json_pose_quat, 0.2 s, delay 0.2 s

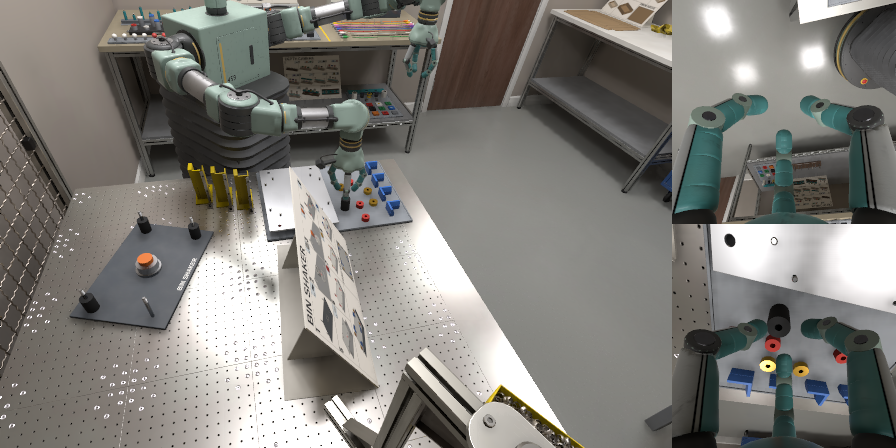R 595 -72 78, 0 0 -100, -55 83 0, 38, tips 0 -27 146, 24 14 146, -23 13 146. L 556 366 295, 0 0 -100, -35 -94 0, 37, tips 0 27 146, 23 -13 147, -23 -13 146. Base. Camera 1054 -821 767, -39 61 -69, 81 59 6
{"right": {"position": [0.595, -0.072, 0.078], "rotation": [0.001, -0.288, 0.958, 0.002], "gripper": 0.038, "thumb": [0.000, -0.027, 0.146], "index": [0.024, 0.014, 0.146], "middle": [-0.023, 0.013, 0.146]}, "left": {"position": [0.556, 0.366, 0.295], "rotation": [0.002, 0.984, -0.178, 0.000], "gripper": 0.037, "thumb": [0.000, 0.027, 0.146], "index": [0.023, -0.013, 0.147], "middle": [-0.023, -0.013, 0.146]}, "base": [0.000, 0.000, 0.000]}

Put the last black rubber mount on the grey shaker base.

{"right": {"position": [0.595, -0.074, 0.077], "middle": [-0.022, 0.013, 0.146]}, "left": {"rotation": [0.002, 0.984, -0.178, -0.001], "index": [0.022, -0.013, 0.146]}, "base": [0.000, 0.000, 0.001]}
